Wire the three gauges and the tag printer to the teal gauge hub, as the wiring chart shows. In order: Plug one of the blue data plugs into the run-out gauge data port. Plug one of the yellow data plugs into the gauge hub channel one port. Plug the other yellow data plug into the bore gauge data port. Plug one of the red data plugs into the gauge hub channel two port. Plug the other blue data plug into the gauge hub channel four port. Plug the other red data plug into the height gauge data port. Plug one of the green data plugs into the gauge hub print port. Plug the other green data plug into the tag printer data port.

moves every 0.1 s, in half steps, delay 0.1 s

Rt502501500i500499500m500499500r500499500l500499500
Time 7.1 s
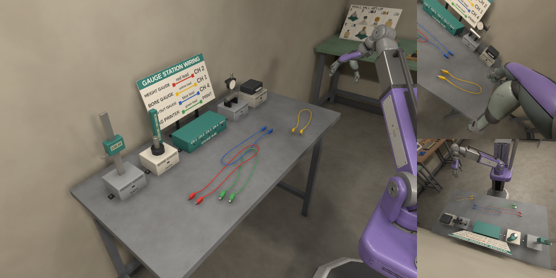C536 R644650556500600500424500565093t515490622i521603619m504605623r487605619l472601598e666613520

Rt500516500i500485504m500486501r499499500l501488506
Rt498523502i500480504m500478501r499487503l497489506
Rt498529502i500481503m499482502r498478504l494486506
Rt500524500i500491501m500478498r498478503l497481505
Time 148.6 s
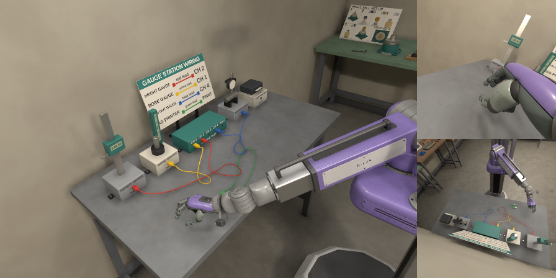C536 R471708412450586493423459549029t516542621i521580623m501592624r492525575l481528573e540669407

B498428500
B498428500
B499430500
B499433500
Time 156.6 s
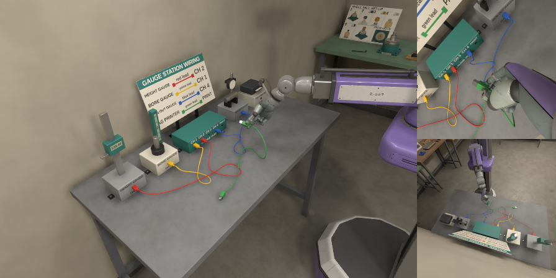C536 R532681519428549451503573568005t520554616i520579623m503569624r492525575l481528573e595636512

R485554584446520497500
R482562583446518497500
R477568583447516499500
R472566575458514499500
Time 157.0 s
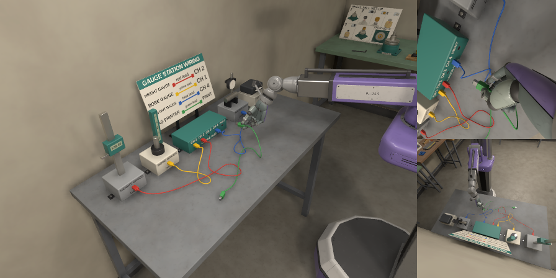C536 R528693537421530446512593534005t520554616i520579623m503569624r492525575l481528573e590647537

R471558560473510498500
R476542542486506497500
R481528527494502498500
R490514515
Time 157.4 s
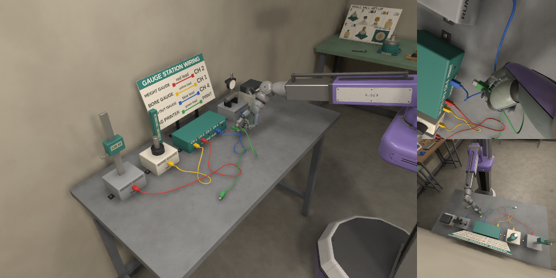C536 R522703548418521446515598515005t520554616i520579623m503569624r492525575l481528573e583660554

hold
hold
hold
hold
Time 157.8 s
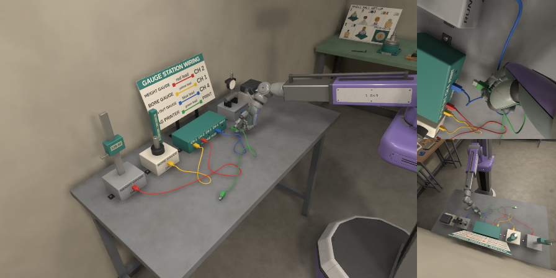C536 R521705549418521446515598515005t520554616i520579623m503569624r492525575l481528573e581662556

hold
R503496499
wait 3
R493500508502504505500
R481504516505506510500
R474508522508508514500
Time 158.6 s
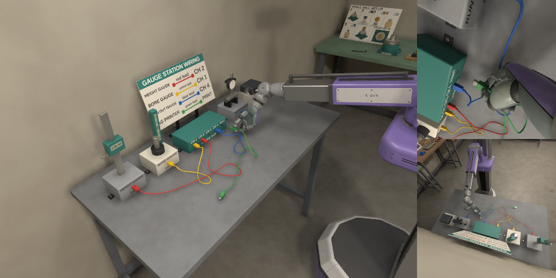C536 R520705550417520448513598516005t520554616i520579623m503569624r492525575l481528573e581662555

R474508524508510514500
R480506520507508511500
R486502514505506508500
R493500508
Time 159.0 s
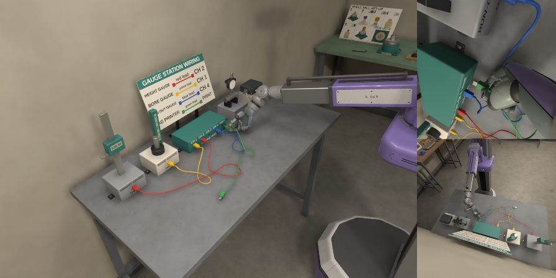C536 R514707555413515453506598520005t520554616i520579623m503569624r492525575l481528573e579666556

R499498504501502503500
R502498501
hold
hold
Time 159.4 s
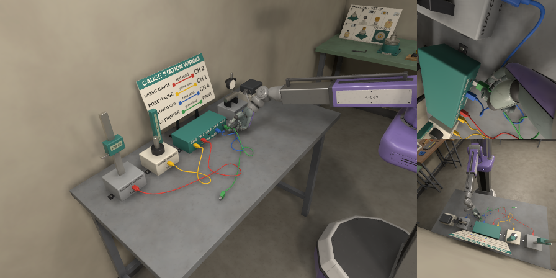C536 R514707555412514454505598521005t520554616i520579623m503569624r492525575l481528573e579667556

R502496501
R499496502503500499500
R498496506
R496498505
R495498507
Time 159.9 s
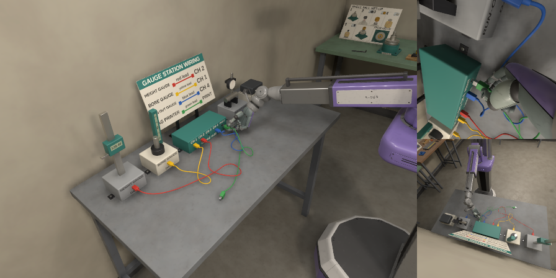C536 R513707556412515454505597522005t520554616i520579623m503569624r492525575l481528573e578667556

R495498507
hold
hold
hold
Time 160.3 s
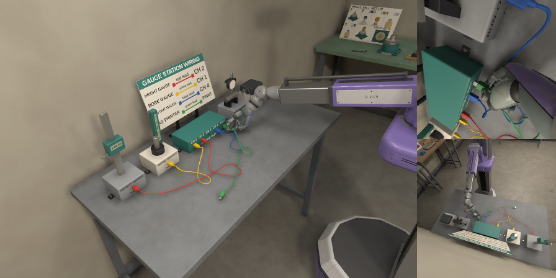C536 R512707557412515454505597522005t520554616i520579623m503569624r492525575l481528573e577667557

R497498503
R493498508
R490498509
R489500511t499503498
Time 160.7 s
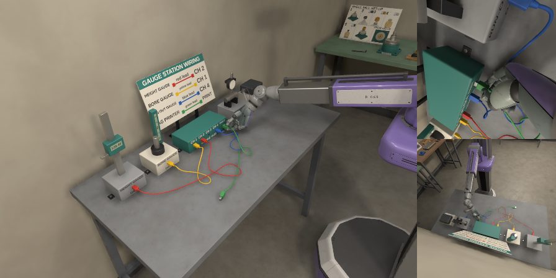C536 R511707557412515454506597522005t520554616i520579623m503569624r492525575l481528573e576667558

Rt498505496
R493498506t499507493
Rt500512490i501487499
Rt501517487m501495499
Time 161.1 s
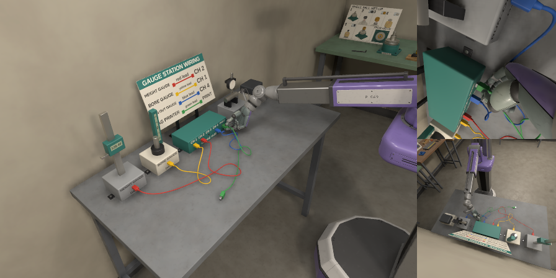C536 R511707558412516454506597522006t518551616i520576623m502567623r492525575l481528573e575667559

Rt501521485m501496499
R493496506
R490498509
R489498511
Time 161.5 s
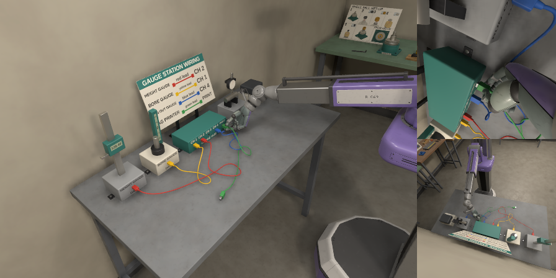C536 R510707558413516454506597521005t517553614i520578624m502568624r492525575l481528573e575667559

R487498512501500503500
Rt504506499
Rt507509499
Rt509512497
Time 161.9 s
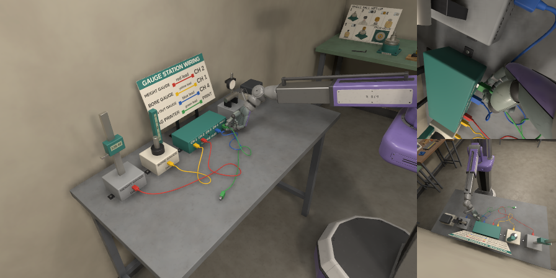C536 R510707558413516454506598521006t516552616i520577624m501568624r492525575l481528573e574667560

Rt510517492
Rt508521487
Rt506523483
hold
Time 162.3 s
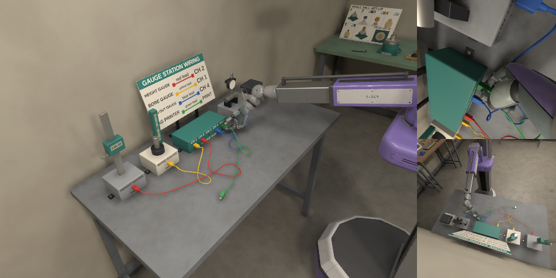C536 R510707559413515454506598521005t521552618i521577624m502568624r492525575l481528573e574667560

R493500506
R499500502
R503500497
R508500495
R511500493t496504495
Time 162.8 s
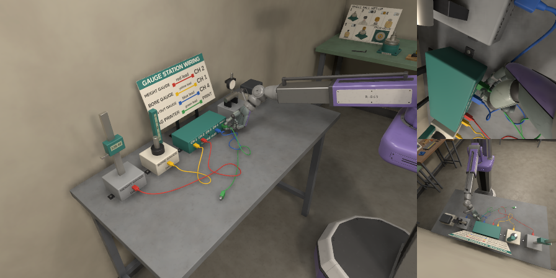C536 R510707558412515454505597522005t522553617i522578624m503568624r492525575l481528573e575667559

Rt493507492
Rt491510487
Rt491516483i499486498m500493498
Rt495520482m501491498
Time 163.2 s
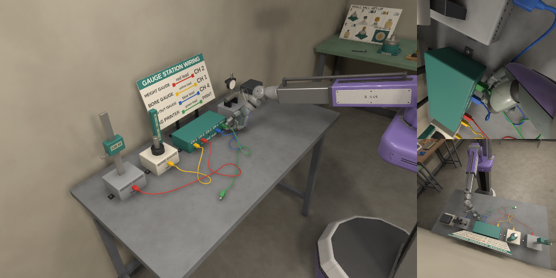C536 R510707558412515454505597522006t517550614i522576624m503566623r492525575l481528573e576667559

Rt490493504i500507500m500513500
Rt497472515m501513500
Rt506463516i499507500m501511499
Rt508475509i499505499m500514499
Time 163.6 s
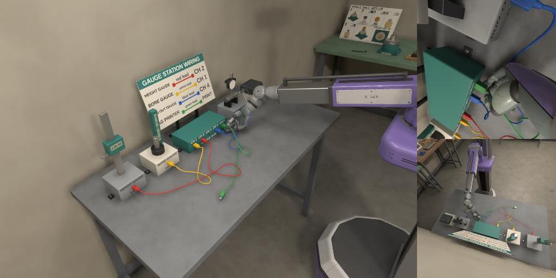C536 R511707558412515454505597522025t508539620i522582624m504576623r492525575l481528573e576667558

Rt506502501i500502500m500510500
Rt501514497m499515500
Rt500514497i500499500m498518499
R504502501m498517499
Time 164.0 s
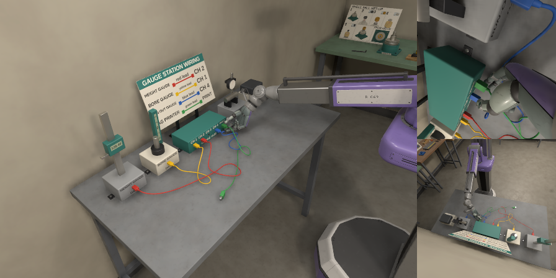C536 R511707557412515454505597522035t515534623i522585623m504582623r492525575l481528573e576667558

Rt500504499m498517498
Rt500502499
Rm498512497
Rm498509497
Rm499507498
R515504506i500499500m499507499
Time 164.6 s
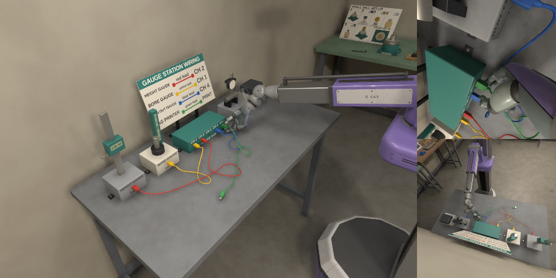C536 R510706557412515454506597522031t516539622i521584623m503586623r492525575l481528573e575666558

R535498515
R549478516503500503500m500508500
R549444501511502504500m500506501
R536424473524500505500t500501500i500501500m501498501
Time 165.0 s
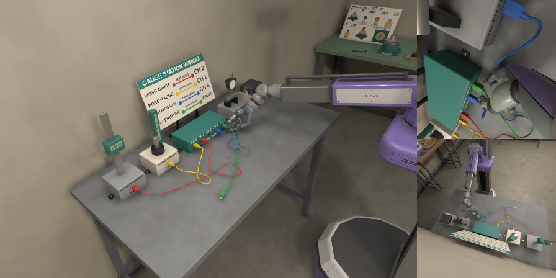C536 R516705559412516454505597523032t516539621i521583623m503590622r492525575l481528573e581665559

R517426442542490501500m501494501
R504444422555480497500t500502500i500501500m501494500
R494460412558476494500
R490474407558474494500
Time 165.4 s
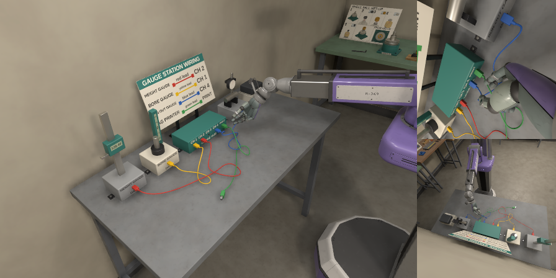C536 R520692549415528454502588548030t516540621i521584623m504587623r492525575l481528573e586651544

R489484400557472496500
R489490393555470497500
R487496388555468497500
R485500386554466499500
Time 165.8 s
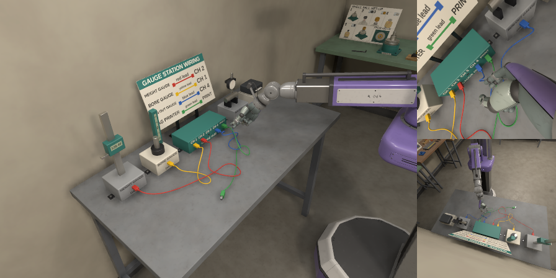C536 R518689529426549455492561579029t516541622i521585623m504585623r492525575l481528573e584646520

R486504384553464501500
R489508382552462503500
R488512384551462502500
R487516386551462502500
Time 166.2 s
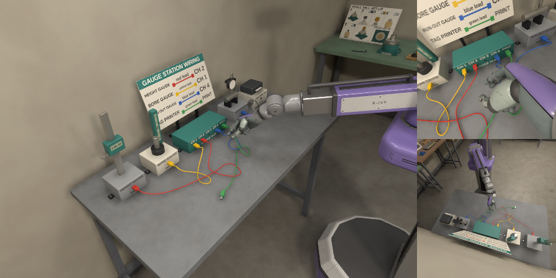C536 R515690505437567460471527592029t516541622i521585623m504585623r492525575l481528573e583649497

R487518388550462504500
R488522391549460506500
R490524396549460506500
R492526403549460506500
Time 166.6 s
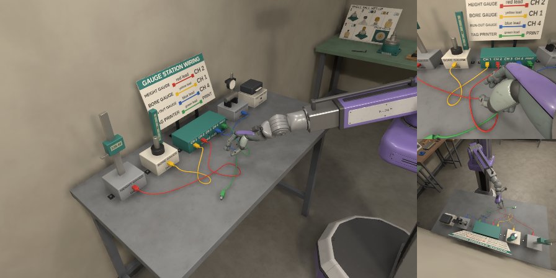C536 R512695482445578471446493584029t516541622i521585623m504585623r492525575l481528573e582655477

R490528407547460505500
R491532411545462504500
R492538420537466503500
R493542433527472502500
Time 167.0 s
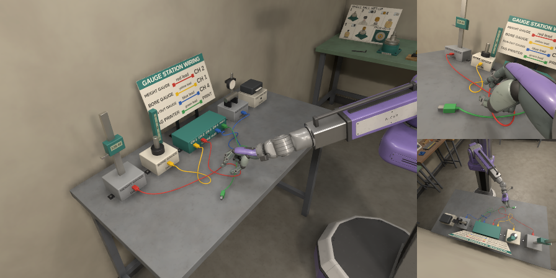C536 R510701463449584484426466559029t516541622i521585623m504585623r492525575l481528573e582663462

R493538455513484499500
R496528477505492498500
R499512491
R503502499
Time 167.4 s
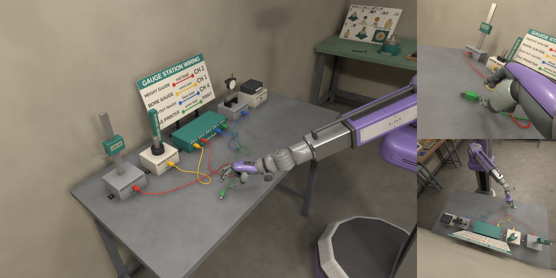C536 R509709452451586489419459543029t516541622i521585623m504585623r492525575l481528573e581671455

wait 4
R501498503
hold
hold
hold
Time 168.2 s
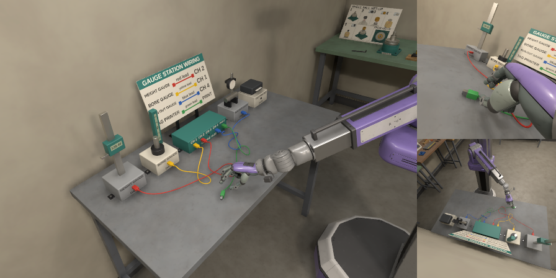C536 R509710452451586489419460543029t516541622i521585623m504585623r492525575l481528573e581671455

Rt503515492i500505499m500507500
hold
hold
hold
hold
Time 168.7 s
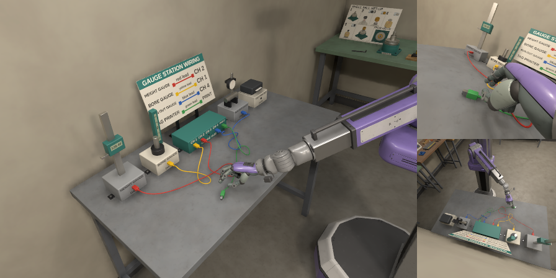C536 R509710452451586489419460543020t518555614i521589622m504592623r492525575l481528573e581671455

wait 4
R495510492500494500500
R489524485500486500500
R489536485500488500500
R494536493500494500500
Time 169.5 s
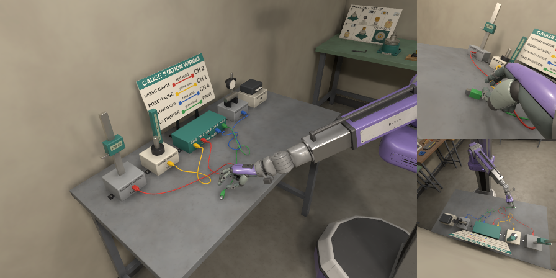C536 R508713450452586487417460539020t519556614i521589622m504592623r492525575l481528573e579673455

R499530497
R502522501500498500500
hold
hold
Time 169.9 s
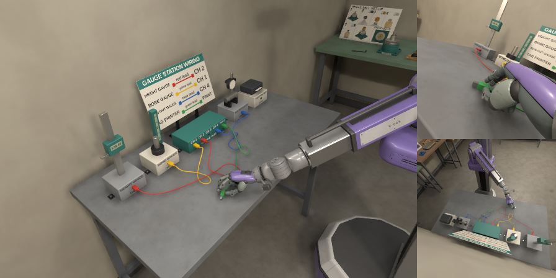C536 R507719449452587485416460536020t519556614i521589622m504592623r492525575l481528573e578679455

R502498501
hold
Ri500492501m500493500
Ri500483500m500483500
Ri500485500m500485500
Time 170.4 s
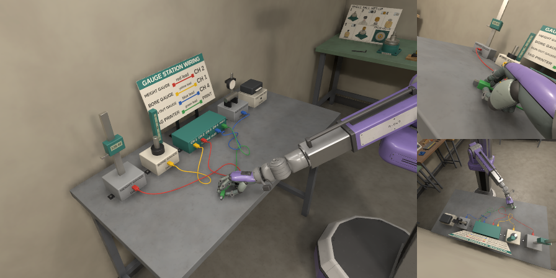C536 R507720449452587485416460536016t519556614i521586623m504588623r492525575l481528573e578680455

Ri499480499m500486500
Rt500502499i499482498m500486499
Rt501505498i499482498m500487500
R502504501t501509495i498481497m499486499
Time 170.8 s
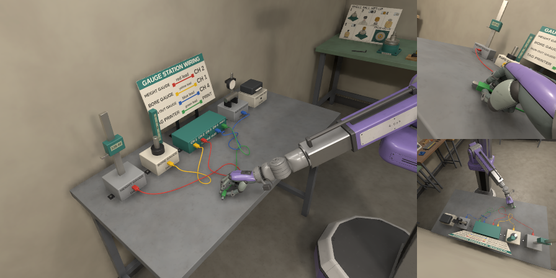C536 R507719449452586485416459536008t518552616i522576623m504574624r492525575l481528573e578679455

Rt502513492m500485497
Rt503517489i498484498
hold
hold
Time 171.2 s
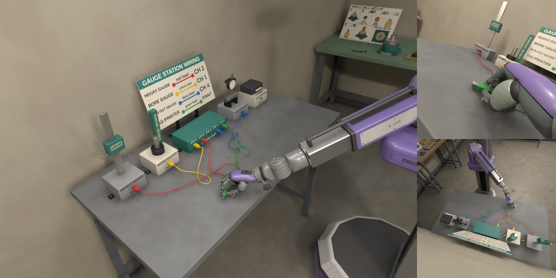C536 R507719449451586486416459536007t517552616i520576623m504573625r492525575l481528573e578679455

hold
hold
R503482503499500502500
R507458511498502506500
R518434537490514505500t501506497i502496500
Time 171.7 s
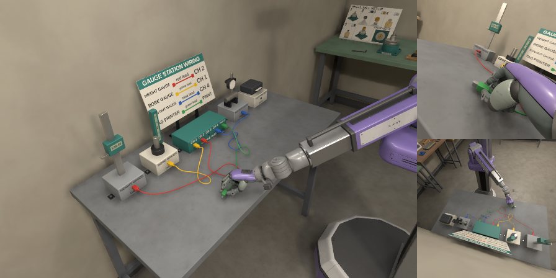C536 R507716450450586486417457535006t519552616i519576623m503569625r492525575l481528573e579678456

R533424566480526501500t500510494i503493499m501489497
R543426585472536496500t499514491i504489499m500488497
R547438592465542491500t498518487i503487498m500488497
R548446599461546490500t498522483i501484497m500487496
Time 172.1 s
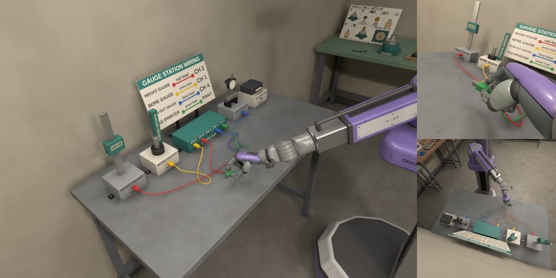C536 R513702463448583483426465557005t520551617i523576623m503566625r492525575l481528573e585666462

R549452604460546487500t498525480i498482497m501487496
R553456610460546487500
R554462612458544486500
R556468613457542488500
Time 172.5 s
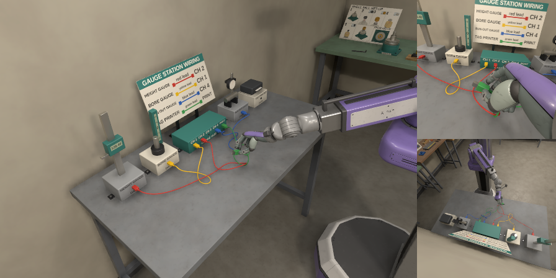C536 R523693484448582475447491584004t517552615i522576623m502568626r492525575l481528573e591653474

R556472617457542488500
R557478620457542488500
R557484620455540489500
R559490621453538489500
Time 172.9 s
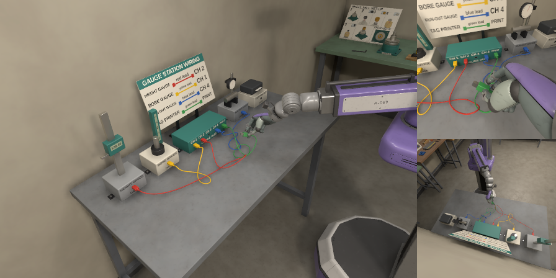C536 R535687507446577466473523594004t517552615i522576623m502568626r492525575l481528573e596643493

R560496619452538491500
R559500616452536492500
R557506615449534494500t505523482i498494500
R556510613448530496500i498491499
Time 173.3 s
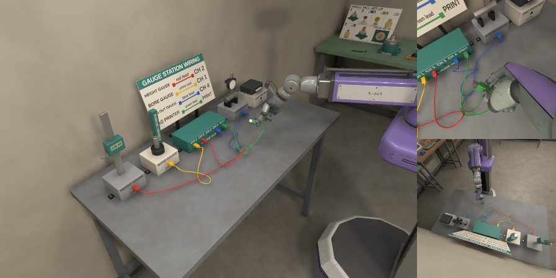C536 R546687531440566455499556583005t517552615i522576623m502568626r492525575l481528573e602639516

R555516608448528497500t504522483i498487499
R553520603445526499500t501516489i499481498
R552524601444524500500t499512492i500481498m502488496
R551528598445522505500t498510494
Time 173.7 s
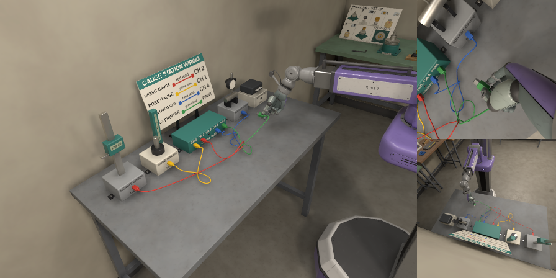C536 R557690552431547445514583554004t521553615i519578623m502565625r492525575l481528573e609641544

R550532596448522508500
R545532590459518508500
R541528579471514504500
R531520559485510501500
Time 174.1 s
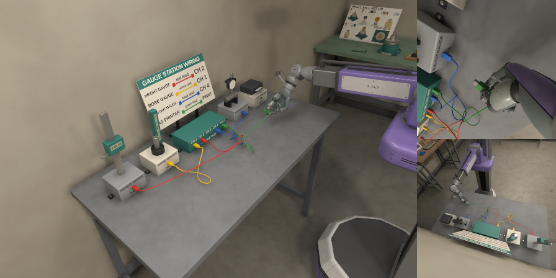C536 R566695572421524444515597521004t520551616i519575623m503564625r492525575l481528573e619651570

R521514540494508500500
R511506521
hold
hold
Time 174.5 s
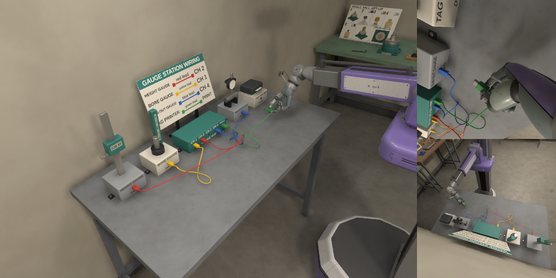C536 R569698579418521446515598515004t520550616i519575623m503564625r492525575l481528573e623656579

hold
hold
hold
R503498499
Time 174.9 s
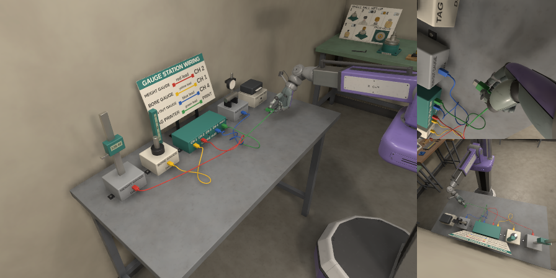C536 R569698579418521446515598515004t520550616i519575623m503564625r492525575l481528573e623656579

hold
hold
hold
hold
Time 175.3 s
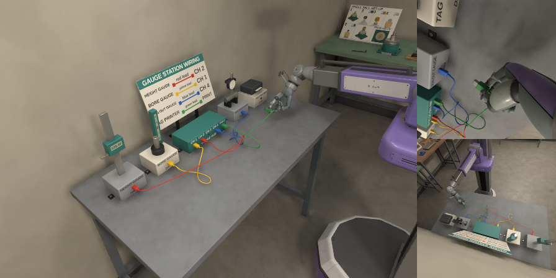C536 R569698579418521446515598516004t520550616i519575623m503564625r492525575l481528573e623656579

hold
hold
hold
hold
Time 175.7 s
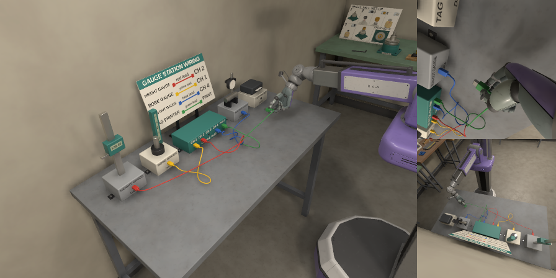C536 R569698579418521446515598516004t520550616i519575623m503564625r492525575l481528573e623656579

hold
hold
hold
R510500512499500502500
R521500525500502504500
